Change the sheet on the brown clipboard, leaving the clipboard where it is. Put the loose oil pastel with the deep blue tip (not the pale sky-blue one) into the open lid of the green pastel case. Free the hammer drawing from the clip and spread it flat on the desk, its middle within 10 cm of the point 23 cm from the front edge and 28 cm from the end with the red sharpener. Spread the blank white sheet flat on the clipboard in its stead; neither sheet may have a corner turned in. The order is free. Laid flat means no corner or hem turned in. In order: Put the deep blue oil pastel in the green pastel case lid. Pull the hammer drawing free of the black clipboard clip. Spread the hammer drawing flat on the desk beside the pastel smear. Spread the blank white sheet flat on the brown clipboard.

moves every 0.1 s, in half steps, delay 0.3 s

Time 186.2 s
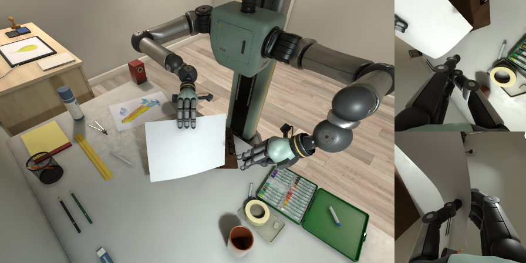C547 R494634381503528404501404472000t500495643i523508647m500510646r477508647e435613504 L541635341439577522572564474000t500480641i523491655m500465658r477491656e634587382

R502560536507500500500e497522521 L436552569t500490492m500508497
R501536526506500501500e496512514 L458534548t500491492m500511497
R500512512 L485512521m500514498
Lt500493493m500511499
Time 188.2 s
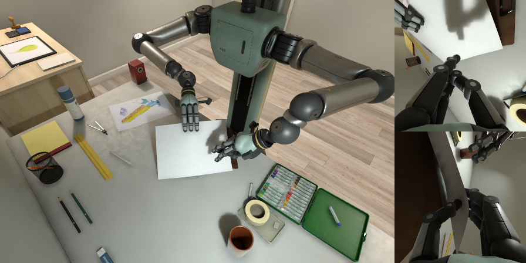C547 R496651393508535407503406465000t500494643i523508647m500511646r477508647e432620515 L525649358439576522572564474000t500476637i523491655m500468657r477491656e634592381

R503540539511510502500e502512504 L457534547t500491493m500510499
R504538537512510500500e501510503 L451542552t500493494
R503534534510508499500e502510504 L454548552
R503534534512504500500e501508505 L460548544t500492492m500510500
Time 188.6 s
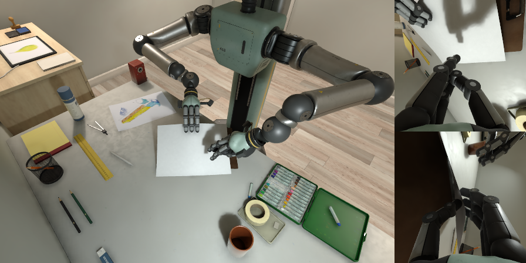C547 R497659400502541409501409459000t500494643i523508647m500510646r477508647e432623516 L520653364439577522572564474000t500476637i523491655m500468656r477491656e633593381

R502530532512502500500e499506506 L468548535
R504526528510502499500e500504504 L474548529t500494494
R502522524507502500500 L479546525t500494494m500513499
R502514517506502501500 L481540521t500492494m500511499
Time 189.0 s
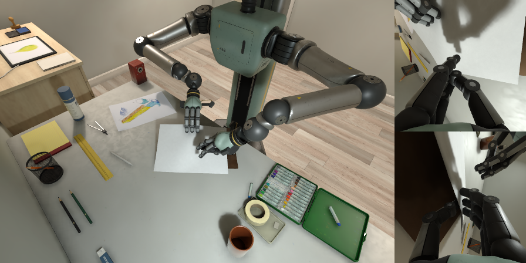C547 R497667407498548412499412452000t500494643i523508647m500510646r477508647e432625517 L510663373439577522572564474000t500475636i523491655m500467656r477491656e627595378

R503508511 L485534517t500494495
R501502505 L491526511
L497518505t500492493
L501510503t500493494
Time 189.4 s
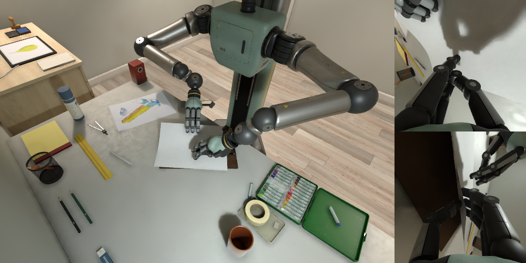C547 R497671411497553415498415447000t500494643i523508647m500510646r477508647e432626518 L506673378439577522572564474000t500476637i523491655m500468656r477491656e622598376

R501498503 L501504503
Lt500491493m500512500
Lt500491494m500513500
Lt500489493m500514500
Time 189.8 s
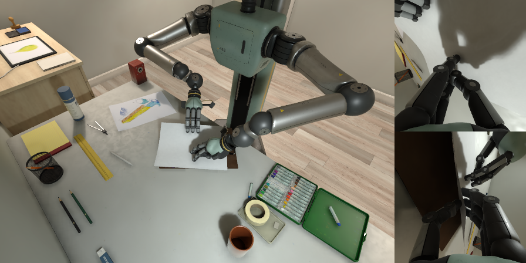C547 R497671411497553415498415447000t500494643i523508647m500510646r477508647e432626518 L505677379439576522572564474000t500476636i523491655m500467656r477490656e620600376

Lt500488493m500517499
Rt500488502i500510499m500511500r500510499 Lt500489493m500516499r500501499
Ri500509499 Lt500488492m500518499
Ri500510500m500512501r500511500 Lt500489492r500502499
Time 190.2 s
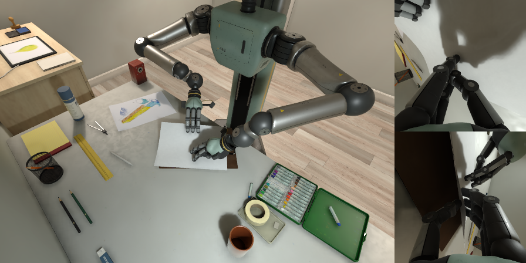C547 R498671411497553415498415447000t500494643i523508647m500510646r477508647e432626518 L505677379439576522572565474000t500475637i523491655m500465657r477490656e620600376

Ri500511501m500509501r500511501 Lt500490493m500519499
hold
Ri500506500 Lr500501500
Rr500502500 Li500501500
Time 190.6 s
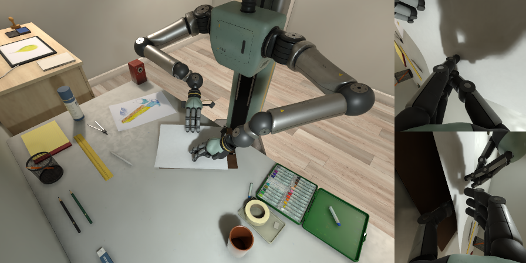C547 R498671411497553415498415447019t500484645i523517646m500520646r477518646e432626518 L505677379439576522572565474000t500473638i523490655m500463657r477491655e620600376

Lm500520500
Lt500490493m500521500r500502500
Li500502500
Lt500490493m500521499
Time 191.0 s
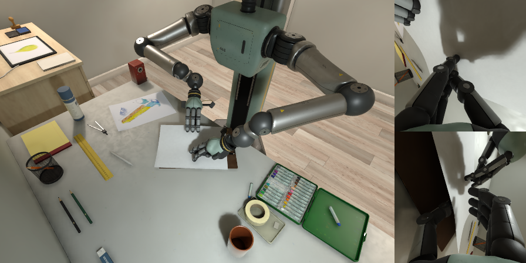C547 R498671411497553415498415447024t500482645i523524646m500524647r477524647e432626518 L505677379439576522572565475000t500473638i523490656m500463657r477490655e620600376

Lt500490493m500520500
hold
Lt500491494m500521499
Lm500521500
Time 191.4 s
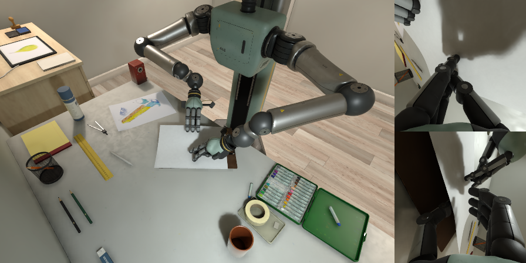C547 R498671411497553415498415447024t500482645i523524646m500524647r477524647e432626518 L505677379439576522572565474000t500474640i523490656m500461658r477491656e620600376

Li500501499
R499498509 Lm500522500
R496498519 Lm500522500
R494500531 Li500501499m500521500
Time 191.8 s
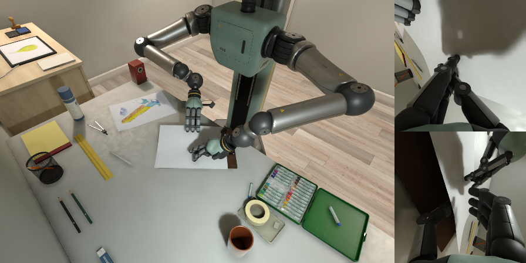C547 R498671411497553415498415447024t500482645i523524646m500524647r477524647e432626518 L505677379439576522572565474000t500473639i523490656m500459657r477491656e620600376

R492500542
R490498550 Li500501500
R483494553501500498500e486486552
R471484550503502495500e483468553 Li500500501
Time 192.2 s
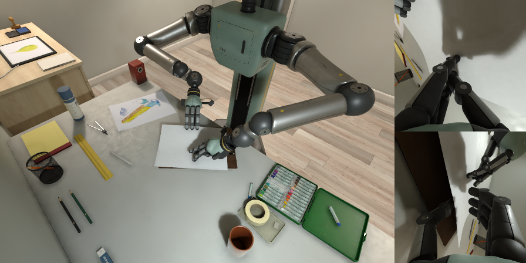C547 R497671416497553415498415447024t500482645i523524646m500524647r477524647e432626522 L505677379439576521572565474000t500474640i523491655m500460658r477491656e620600376

R456470544504504493500e483450553
R438456538508506491500
R429450535512506488500
R422446535513508486500
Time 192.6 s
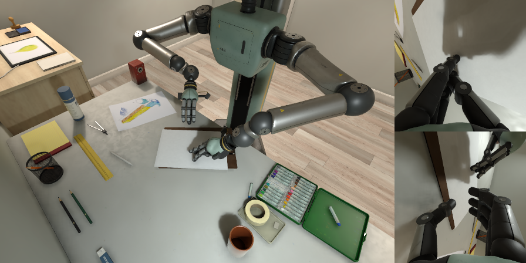C547 R492669426497554416496416446024t500482645i523524646m500524647r477524647e429623533 L505677379439576521572565474000t500474640i523490656m500460658r477491656e620600376

R420444534511508485500 Li500501499
R421444533510508487500
R421444533512508488500 Li500502499
R421444533512508488500e511456557
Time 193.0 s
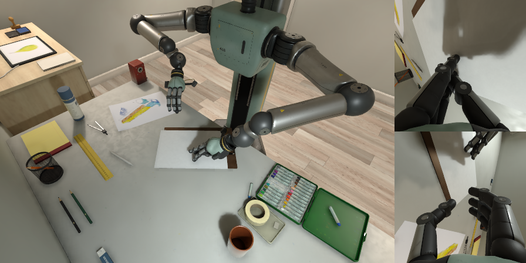C547 R476659434498560420485421441024t500482645i523524646m500524647r477524647e425608546 L505677379439576522572565474000t500474640i523490656m500460658r477491656e620600376

R424444532510508487500e513462556 Le494492499
R430448529510508487500
R442458524509506489500
R459472518507504492500 Li500500501r500501500
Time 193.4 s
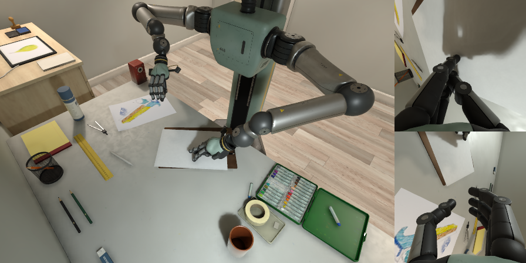C547 R458647441499567425474428436024t500482645i523524646m500524647r477524647e427598561 L505677379439576521572565474000t500474640i523491655m500460658r477491656e620600376

R477482512
R493492505
Li500501499r500501499
Li500500499
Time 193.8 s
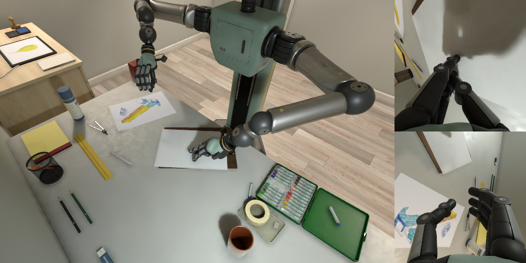C547 R448640445501570429467433433024t500482645i523524646m500524647r477524647e429594569 L505677379439576521572565474000t500474640i523491655m500460658r477491656e620599376

Li500501499
hold
hold
Li500502500
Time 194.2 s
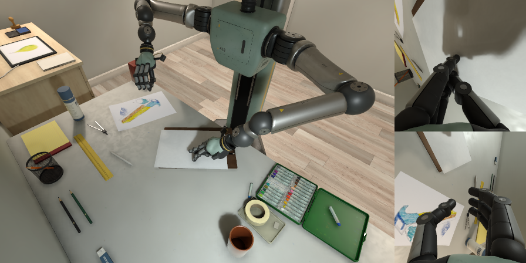C547 R447639446501571429466434433024t500482645i523524646m500524647r477524647e430594569 L505677379439576522572565474000t500474640i523490655m500460658r477491655e620599376

R503500499 Lr500502500
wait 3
L501500503
L502500504
L505502507500498500500
L507502511500496500500i500502499
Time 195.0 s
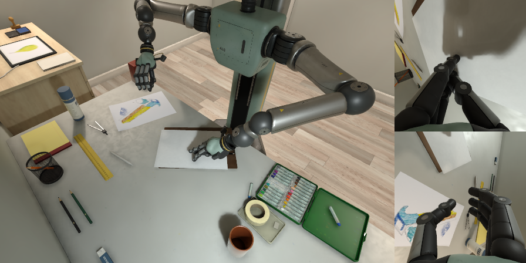C547 R447639446501571429467434433024t500482645i523524646m500524647r477524647e429594569 L505677379439576521572564474000t500474640i523490656m500460658r477491655e620599376

L509502512500496500500
L507502511500496500500
hold
L504502505i500502500
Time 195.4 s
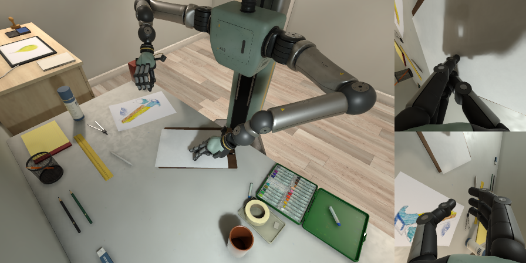C547 R447639446501571429467434433024t500482645i523524646m500524647r477524647e429594569 L506677380439576520572565476000t500474640i523490655m500460658r477491655e621599376

hold
hold
L501502503
hold
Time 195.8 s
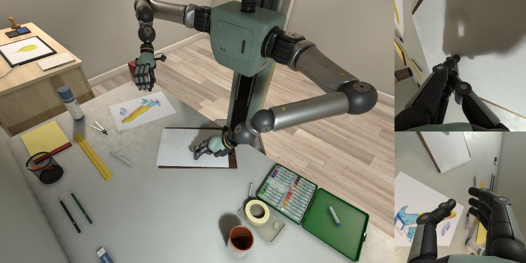C547 R447639446501571429467434433024t500482645i523524646m500524647r477524647e429594569 L507677381438576519573565477000t500474640i523490655m500460658r477490656e623600376

L501500503i500503499
L501496503r500502499
L501490503
L502482501
L505472499i500499500r500499501
L512464495i500498501r500498501
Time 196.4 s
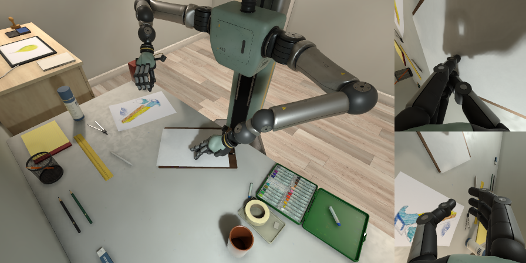C547 R447639446501571429467434433024t500482645i523524646m500524647r477524647e429594569 L507677381438576520573565477000t500474640i523492655m500460658r477492655e623600376

L526458487
L544450477t500492494m500520499
L559444470t500492495m500519499
L567438465t500493495m500518498
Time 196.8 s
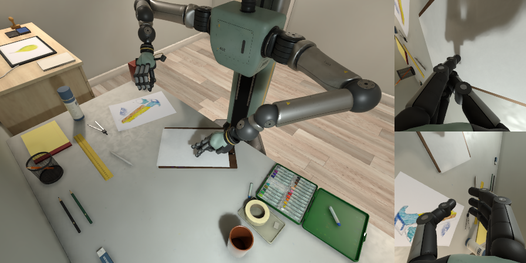C547 R447639446501571429467434433024t500482645i523524646m500524647r477524647e429594569 L508671380438576520573565477000t500474640i523491655m500460658r477491656e625598377

L570438464501500498500m500526497
L570438464t500493495m500525496
L570438464
L572436463m500523497
